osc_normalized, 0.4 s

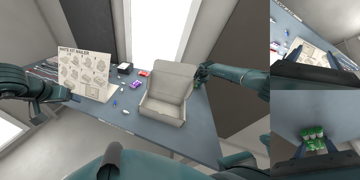R 580 -588 16, 34 -31 -89, 67 74 0, 58. L 430 223 151, 49 -4 -87, 8 100 0, 83. Base. Camera 112 -16 448, 74 -15 -66, -19 -98 0

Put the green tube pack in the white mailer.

[-0.036, 0.026, 0.261, 0.000, 0.000, 0.000, 0.00, 0.000, 0.000, 0.000, 0.000, 0.000, 0.000, -0.50, 0.000, 0.000, 0.000]
